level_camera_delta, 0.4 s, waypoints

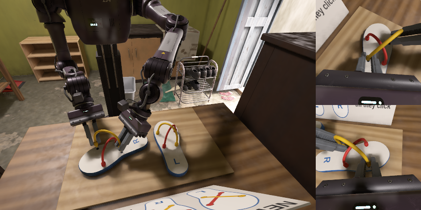R -205 440 354, 34 69 -64, -88 0 -48, 13. L -114 439 338, -49 77 -40, -63 1 78, 12. Camera 511, 2 61 79, 100 -3 0

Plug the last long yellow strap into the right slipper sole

R500508500500500498487 L499510502503500494488
